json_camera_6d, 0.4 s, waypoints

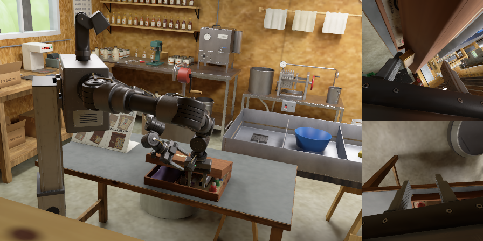R 67 276 1479, -5 91 40, -98 -12 15, 50. L 13 207 1728, 78 53 34, 31 -80 52, 77. Base. Camera 924, 6 -94 -32
{"right": {"position": [0.067, 0.276, 1.479], "rotation": [-0.183, 0.389, -0.903, -0.982, -0.115, 0.150], "gripper": 0.050}, "left": {"position": [0.013, 0.207, 1.728], "rotation": [-0.540, 0.301, 0.786, 0.312, -0.796, 0.519], "gripper": 0.077}, "base": [0.000, 0.000, 0.000]}

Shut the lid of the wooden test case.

{"right": {"position": [0.067, 0.276, 1.479], "rotation": [-0.183, 0.388, -0.903, -0.982, -0.115, 0.150], "gripper": 0.050}, "left": {"position": [0.007, 0.248, 1.731], "rotation": [-0.576, 0.270, 0.771, 0.309, -0.801, 0.512], "gripper": 0.076}, "base": [0.000, 0.000, 0.000]}
